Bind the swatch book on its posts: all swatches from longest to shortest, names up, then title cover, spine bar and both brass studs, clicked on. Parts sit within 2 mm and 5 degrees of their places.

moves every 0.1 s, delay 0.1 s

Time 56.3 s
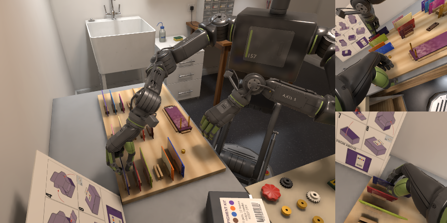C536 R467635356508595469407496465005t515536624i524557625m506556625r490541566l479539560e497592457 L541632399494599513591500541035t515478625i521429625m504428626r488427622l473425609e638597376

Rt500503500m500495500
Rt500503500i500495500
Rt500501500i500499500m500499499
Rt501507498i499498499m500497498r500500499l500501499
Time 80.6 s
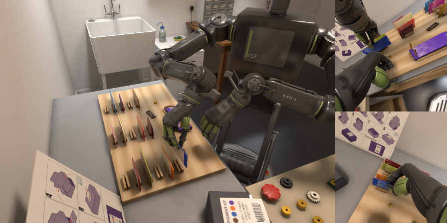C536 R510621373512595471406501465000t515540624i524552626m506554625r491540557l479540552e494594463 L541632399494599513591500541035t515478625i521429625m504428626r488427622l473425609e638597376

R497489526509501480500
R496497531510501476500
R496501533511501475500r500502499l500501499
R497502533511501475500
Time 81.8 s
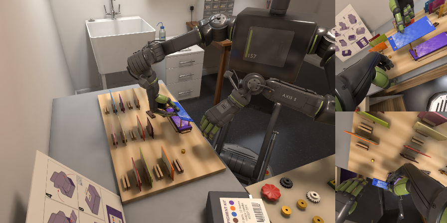C536 R508621414592539504461592492000t515540624i524552626m507554625r490543556l478542551e485594490 L541632399494599513591500541035t515478625i521429625m504428626r488427622l473425609e638597376

R500514529509501480500e500504517
R500516524507501484500
R500513517505500489500
R501508510503500494500
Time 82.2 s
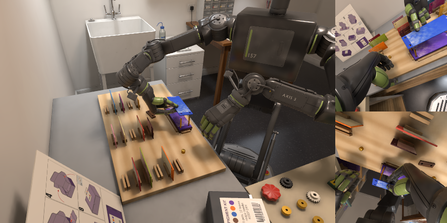C536 R508626425599515505485599503000t515540624i524552626m507554625r490543556l478542551e485596496 L541632399494599513591500541035t515478625i521429625m504428626r488427622l473425609e638596376

R502503504
hold
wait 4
R502499500t503514495
hold
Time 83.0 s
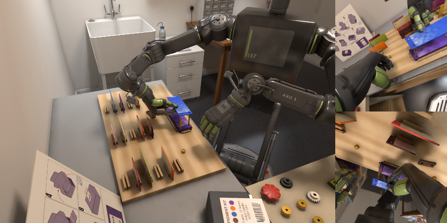C536 R508627426599513505487599504000t515540624i524552626m507554625r490543556l478542551e485597497 L541632399494599513591500541035t515478625i521429625m504428626r488427622l473425609e638596376

hold
hold
R502501501503499500500
R502504501506499500500
R502507500506499501500
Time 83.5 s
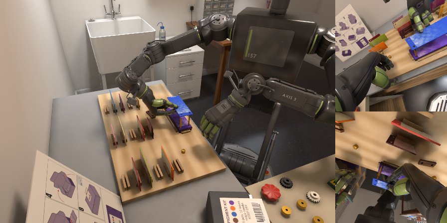C536 R508628426599513507487599508000t515540624i524552626m507554625r490543556l478542551e485597495 L541632399494599513591500541035t515478625i521429625m504428626r488427622l473425609e638596376

R501508501505499501500e500499493
R502507501504500501500e499497495
R501505501503500502500e499496497
R501503501504500503500e499497496
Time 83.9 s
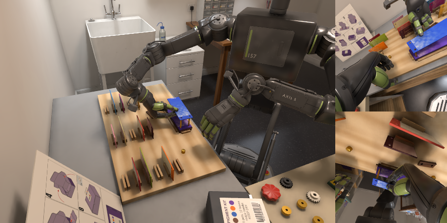C536 R508632426599514508485598514000t515540624i524552626m507554625r490543556l478542551e485596493 L541632399494599513591500541035t515478625i521429625m504428626r488427622l473425609e638596376

R501500500504500503500
R502499500503500502500
hold
hold
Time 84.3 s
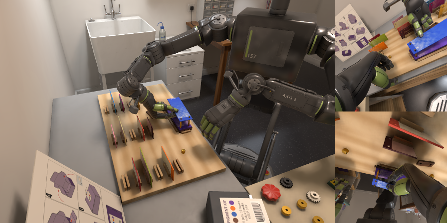C536 R508633426598516509482597518000t515540624i524552626m507554625r490543556l478542551e485596492 L541632399494599513591500541035t515478625i521429625m504428626r488427622l473425609e638597376

hold
R501502500501500501500
R501505500503500502500
R502506501504501502500
R502506501503501502500e500498497
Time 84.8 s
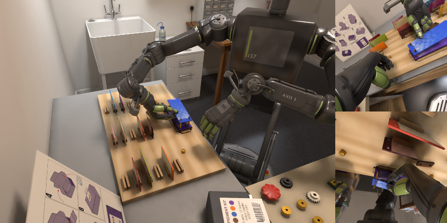C536 R508635426598518509481596522000t515540624i524552626m507554625r490543556l478542551e485596491 L541632399494599513591500541035t515478625i521429625m504428626r488427622l473425609e638597376

R501503501502500501500e499496496
hold
hold
hold
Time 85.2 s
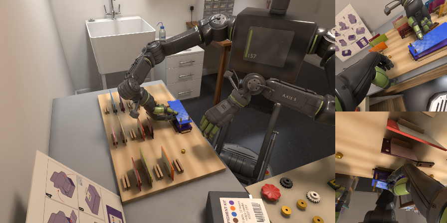C536 R508636426598518509480595524000t515540624i524552626m507554625r490543556l478542551e485595490 L541632399494599513591500541035t515478625i521429625m504428626r488427622l473425609e638597376

Rt503511497i498494498m499495498
Rt501504499i499498499m500498499
Rt500499500i500501500m500501500
Rt500497500i500503500m500503500
Rt500495499i500506500m500505499
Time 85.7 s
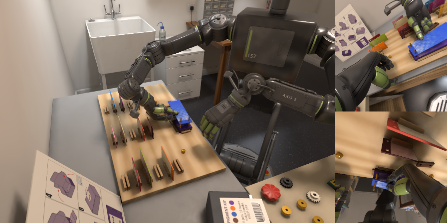C536 R508636426598518509480595524001t515538624i524553626m507555626r490543556l478542551e485595490 L541632399494599513591500541035t515478625i521429625m504428626r488427622l473425609e638597376

Rt500493500i500509500m500506500r500500503l500499503
Rt500496500i500507500m500504500r500499504
Rr500498507l501498506
Ri500501500r500499504l500499503
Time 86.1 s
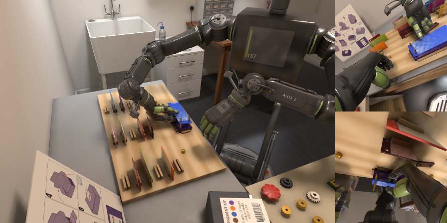C536 R508636426598518509480595524014t515532624i524561626m507562625r490542559l478541553e485595490 L541632399494599513591500541035t515478625i521429625m504428626r488427622l473425609e638597376

Ri500499500r500501503
R501499501r500500502l500500502
R500499503
R497499505499500501500
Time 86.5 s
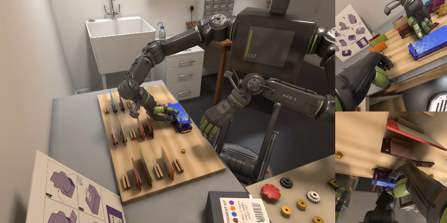C536 R508636426598518509480595524014t515532624i524561626m507562625r490541564l478539557e485595491 L541632399494599513591500541035t515478625i521429625m504428626r488427622l473425609e638597376

R493499510499500503500r500500502l500500502
R489498514498500505500r500500502
R486495515497500508500r500499501l501500501
R484492513496500512500
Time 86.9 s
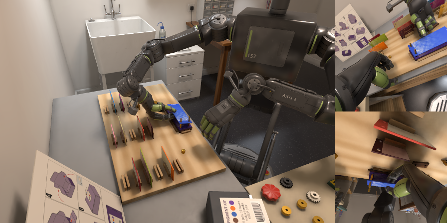C536 R504636430597524509475594522014t515532624i524560626m507562625r490541566l478539559e484592497 L541632399494599513591500541035t515478625i521429625m504428626r488427622l473425609e638597376

R484485508493500518500r500499500
R485480504491500523500m499499500
R485477502490500525500
R483477504489499525500
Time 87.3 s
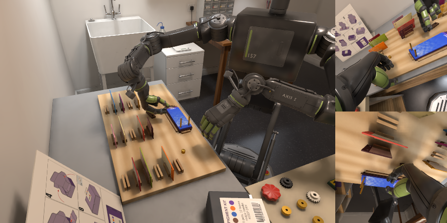C536 R496631433586551504449585512013t515532624i524560626m506561625r490540566l479539559e482585506 L541632399494599513591500541035t515478625i521429625m504428626r488427622l473425609e638597376

R473482510488497525500
R462488517487495524500
R455493522487494523500
R451495524486493523500
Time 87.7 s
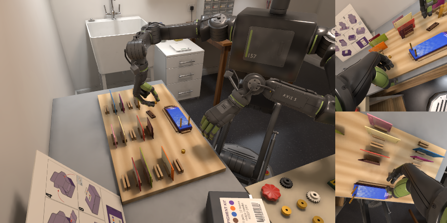C536 R481625438562578496422562494013t515532624i524560626m506561625r490540566l479539559e483577520 L541632399494599513591500541035t515478625i521429625m504428626r488427622l473425609e638597376

R449496525485492524500
R449497525486492524500
R451498524486493523500
R453500523486494522500
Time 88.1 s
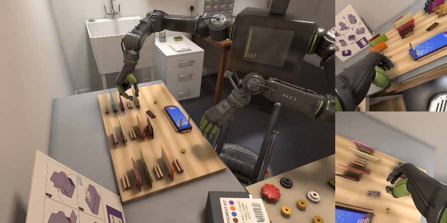C536 R458625448533593484408529475013t515532624i524560626m506561625r490540566l479539559e489565538 L541632399494599513591500541035t515478625i521429625m504428626r488427622l473425609e638597376

R459506521488495519500
R467510517490496515500
R478511511493498510500
R488509506496499506500
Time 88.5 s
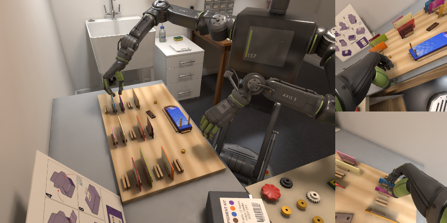C536 R440628455511595470406500465013t515532624i524560626m506561625r490540566l479539559e493559544 L541632399494599513591500541035t515478625i521429625m504428626r488427622l473425609e638597376

R496505502
hold
hold
hold
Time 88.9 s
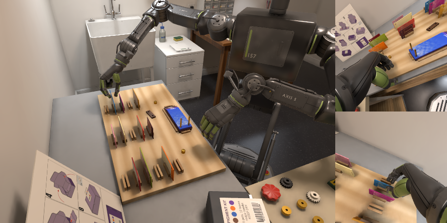C536 R438630456508594468407496465013t515532624i524560626m506561625r490540566l479539559e493560543 L541632399494599513591500541035t515478625i521429625m504428626r488427622l473425609e638597376

R501504500
R501509500501500500500
R501512500
R501510500
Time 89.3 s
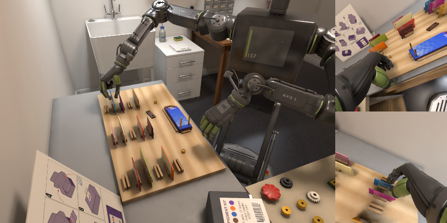C536 R438634456508595469407496465013t515532624i524560626m506561625r490540566l479539559e492561542 L541632399494599513591500541035t515478625i521429625m504428626r488427622l473425609e638597376

R502505500
hold
R502499500
hold
Rt500504500i500494500m500495500
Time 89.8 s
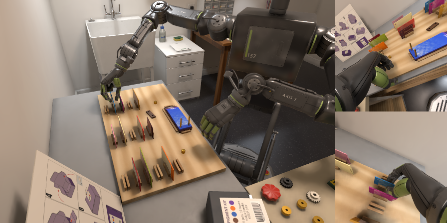C536 R438636456508595469407496465013t515532624i524560626m506561625r490540566l479539559e492561542 L541632399494599513591500541035t515478625i521429625m504428626r488427622l473425609e638597376

hold
Rt500504500i500493499m500495500
Rt500504500i500494499m500495500
Rt500504500m500495500
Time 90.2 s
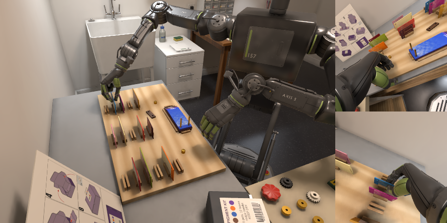C536 R438636456508595469407496465002t515537624i524554625m506555626r490540566l479539559e492561542 L541632399494599513591500541035t515478625i521429625m504428626r488427622l473425609e638597376

Rt500504500i499500500m500496500
Rt500503499i499498499m500499499
Rt501508497i498495498m500497497r500501498l500500499
Rt501513495i498492497m500494496r500500497l500500497
Rm500493496
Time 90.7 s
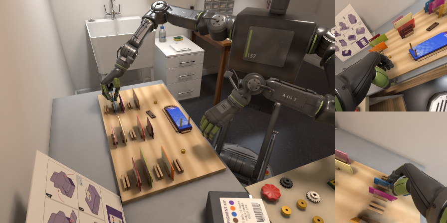C536 R438636456508595469407496465000t515539624i524553625m506553625r490540564l479540558e492561542 L541632399494599513591500541035t515478625i521429625m504428626r488427622l473425609e638597376

Rt501513495i498492497r500500497
R501498501m499493497r500500497l501501498
Rl501501498
Rr500500497l500501498
R502497500
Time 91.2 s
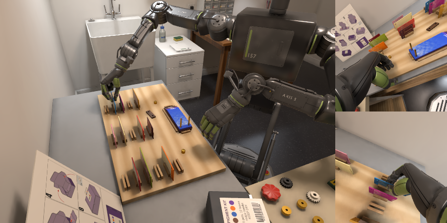C536 R438636456508595469407496465000t515539624i523552625m506553625r491540561l479540555e492561542 L541632399494599513591500541035t515478625i521429625m504428626r488427622l473425609e638597376

R502493500r500501497l500500498
R502486500
R502472501l500501498
R503462501r499501498e506495508
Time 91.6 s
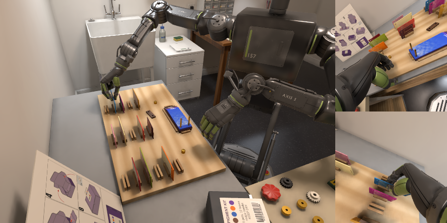C536 R438632456508595469407496465000t515539624i523552625m506553625r491541558l479541553e493559543 L541632399494599513591500541035t515478625i521429625m504428626r488427622l473425609e638597376

R509461497502500496500
R518468491505501490500
R529482485508501483500i499493498r500502499l500500499
R539494480510500477500
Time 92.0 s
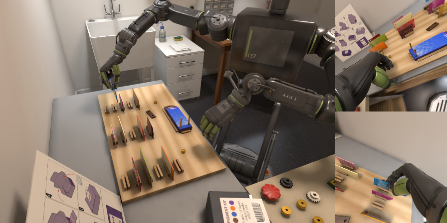C536 R443617454517595473406507466000t515539624i523552625m506553625r490542556l478542552e492561543 L541632399494599513591500541035t515478625i521429625m504428626r488427622l473425609e638597376

R543500478511500475500
R544502478511501474500
R545502478511502474500
R545502478511501474500
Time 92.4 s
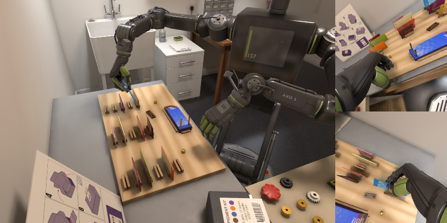C536 R463617445551585487416545471000t515539624i524552626m506553625r490543555l478542551e485571530 L541632399494599513591500541035t515478625i521429625m504428626r488427622l473425609e638597376

R545503479511501474500
R545504479512501474500e492519462
R545504479512501475500
R545504478511501475500
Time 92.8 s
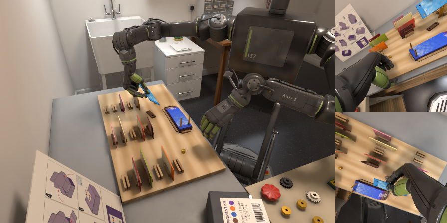C536 R483618436579561499439578483000t515539624i524552626m506553625r490543555l478542551e482580513 L541632399494599513591500541035t515478625i521429625m504428626r488427622l473425609e638596376

R544507480510501475500
R541509482510501476500
R534515485509501480500
R528521488507500483500
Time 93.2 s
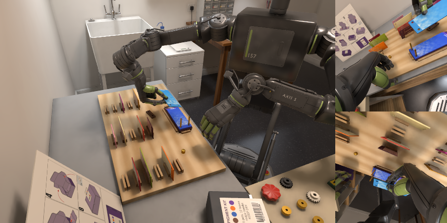C536 R501621428596529505471596497000t515539624i524552626m506553625r490543555l478542551e482589501 L541632399494599513591500541035t515478625i521429625m504428626r488427622l473425609e638596376

R519519492505500488500
R512513495503501492500
R506506498
hold
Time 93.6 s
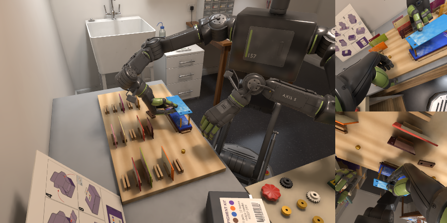C536 R508628425599513505487599504000t515539624i524552626m506553625r490543555l478542551e484594496 L541632399494599513591500541035t515478625i521429625m504428626r488427622l473425609e638596376

hold
R501501501502501501500
R502504502504502502500
R502506502504503502500
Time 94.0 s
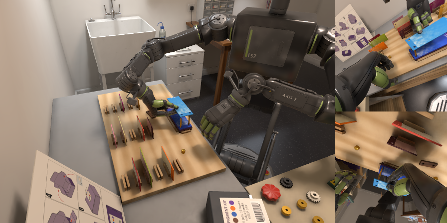C536 R509629425599514504486599507000t515539624i524552626m506553625r490543555l478542551e484594497 L541632399494599513591500541035t515478625i521429625m504428626r488427622l473425609e638596376

R501507502503502502500
R501507501503501502500
R502505500503501502500
R502502500504500503500
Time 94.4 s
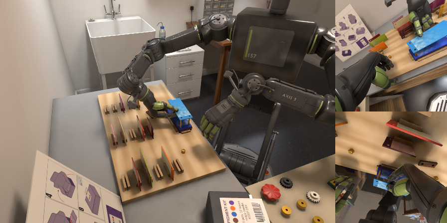C536 R509632425599516502484598511000t515539624i524552626m506553625r490543555l478542551e484594496 L541632399494599513591500541035t515478625i521429625m504428626r488427622l473425609e638596376

R501500500504500504500
hold
R502498501501500501500
hold
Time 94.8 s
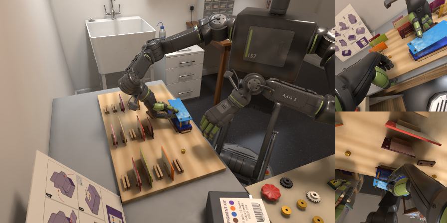C536 R509633425598519503480597515000t515539624i524552626m506553625r490543555l478542551e484594495 L541632399494599513591500541035t515478625i521429625m504428626r488427622l473425609e638596376

Rt502513496i498493497
R501499500
R501501500501500500500
R501503500502500500500
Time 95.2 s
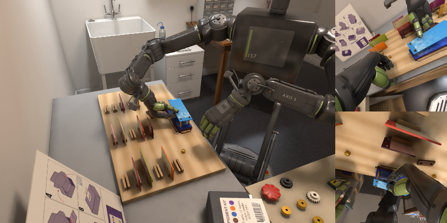C536 R509633425598519503480597516000t515539624i524551625m506553625r490543555l478542551e484594495 L541632399494599513591500541035t515478625i521429625m504428626r488427622l473425609e638596376

R502505500502500501500
R502504501502500501500
R501502501
hold
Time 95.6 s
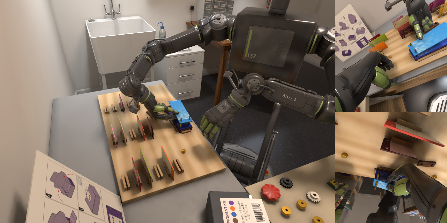C536 R509635425598520504480596519000t515539624i524551625m506553625r490543555l478542551e485595494 L541632399494599513591500541035t515478625i521429625m504428626r488427622l473425609e638596376

hold
hold
Rt501507498i499497499m500497499
Rt501500500i500499500m500499500
Rt500498500i500502500m500502500
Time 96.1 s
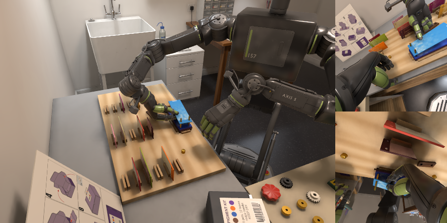C536 R509635425598520504480596519000t515538624i525552626m507553626r490543555l478542551e485595494 L541632399494599513591500541035t515478625i521429625m504428626r488427622l473425609e638596376

Rt500496500i500505500m500504499
Rt500494499i501511500m500508499r500499502l500499501
Rt500495500i500508500r500496504l501497503
Rt500498500i499504500m500504500r500499505l501498505
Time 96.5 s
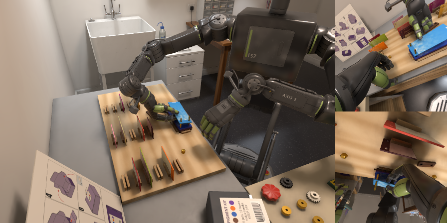C536 R509635425598520504480596519013t515533624i525561626m507561625r490542557l478540552e485595494 L541632399494599513591500541035t515478625i521429625m504428626r488427622l473425609e638596376

Rr500499503
Rm500499500r500500506l500500502
Rl500501503
R501499502500500501500r500500505
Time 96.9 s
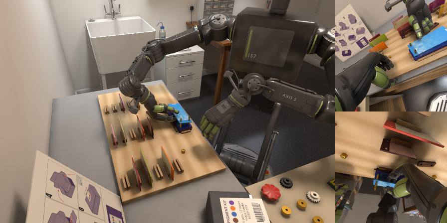C536 R508635425598520504480596519013t515533624i524561626m507561625r490540564l478539556e485595494 L541632399494599513591500541035t515478625i521429625m504428626r488427622l473425609e638596376

R500499503r500500502l500500503
R497499505500500501500
R493498509499500502500
R489497512498500505500
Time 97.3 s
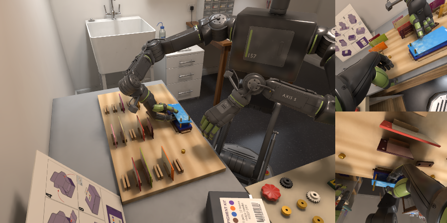C536 R507635427597522504478596518013t515533624i524561626m507561625r490540566l478539559e484594496 L541632399494599513591500541035t515478625i521429625m504428626r488427622l473425609e638596376

R486495514497500508500l501500501
R484491512495500513500
R485486507493500517500
R487481502492500521500
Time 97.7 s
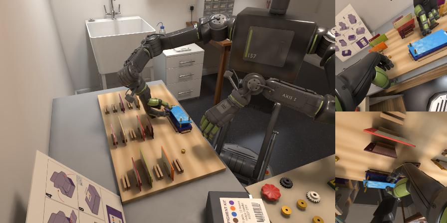C536 R499633432592539501461591512013t515533624i524561626m507561625r490540566l479539560e482589504 L541632399494599513591500541035t515478625i521429625m504428626r488427622l473425609e638596376

R490478498491500524500
R492479489491499524500
R494483477490497523500
R494488463490496522500e498498478
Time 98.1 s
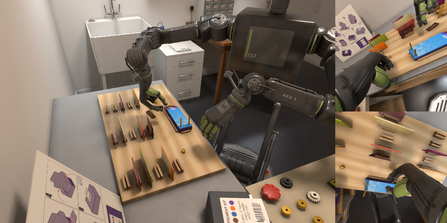C536 R494626427573568495432573499013t515533624i524561626m507561625r490540566l479539560e481584506 L541632399494599513591500541035t515478625i521429625m504428626r488427622l473425609e638596376

R493493451490495522500e499500467
R493496445490494521500e502505460
R494497443489494521500e505507458
R494498443489494521500e507506459
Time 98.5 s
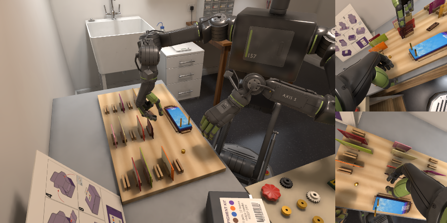C536 R490624404549586488414547483013t515533624i524561626m507561625r490540566l479539560e482585490 L541632399494599513591500541035t515478625i521429625m504428626r488427622l473425609e638596376

R494498443489494522500e509505460
R494499444489494521500e510502462
R494501446490494520500
R494505453491495519500
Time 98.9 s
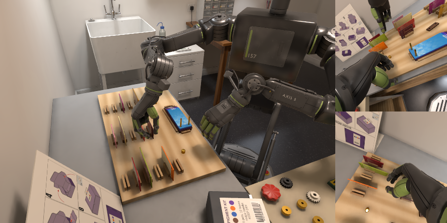C536 R486624379523595478406516470013t515533624i524561626m507561625r490540566l479539560e486586474 L541632399494599513591500541035t515478625i521429625m504428626r488427622l473425609e638597376

R496510462492496516500
R497512473494497511500
R499511484496498507500
R500507493
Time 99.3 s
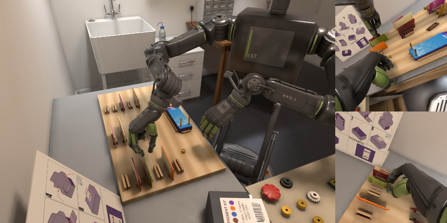C536 R484628366508595470407497465013t515533624i524561626m507561625r490540566l479539560e490589467 L541632399494599513591500541035t515478625i521429625m504428626r488427622l473425609e638597376

R501503498499500501500
hold
hold
hold
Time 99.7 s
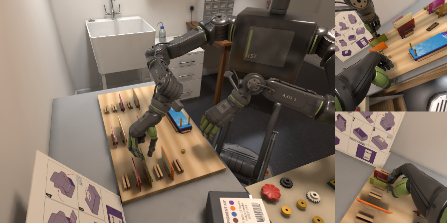C536 R484629366507595470407496464013t515533624i524561626m507561625r490540566l479539560e491590466 L541632399494599513591500541035t515478625i521429625m504428626r488427622l473425609e638597376

R500505501
R500511501
R501513501
R501510501
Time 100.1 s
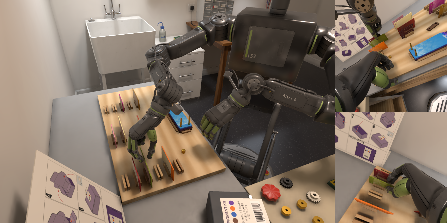C536 R483633366507595470407496464013t515533624i524561626m507561625r490540566l479539560e491592466 L541632399494599513591500541035t515478625i521429625m504428626r488427622l473425609e638597376

R501505501
hold
R502499500
hold
Rt500505500i500494500m500495500
hold
